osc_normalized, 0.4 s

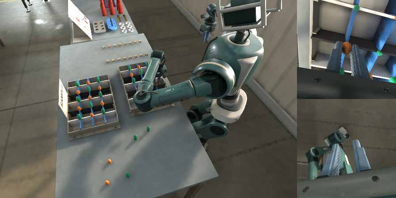R 267 -358 171, 0 0 -100, -38 -93 0, 24. L 377 139 80, 0 0 -100, 65 76 0, 17. Base. Camera -28 860 898, 35 -54 -76, -84 -54 0

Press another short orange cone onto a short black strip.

[0.000, 0.000, 0.000, 0.000, 0.000, 0.000, 0.57, 0.001, 0.000, -0.063, 0.000, 0.000, 0.000, 1.00, 0.000, 0.000, 0.000]
